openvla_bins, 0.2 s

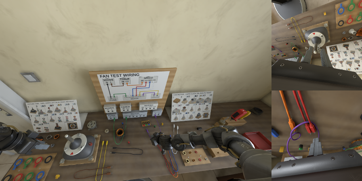R 145 404 796, -30 28 91, -86 34 -38, 0. L -469 277 459, 9 61 79, -91 -27 31, 28. Base. Camera 865, 0 -75 -67

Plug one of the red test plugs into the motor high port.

128 128 129 128 128 128 39 128 128 128 128 128 128 64 128 128 128
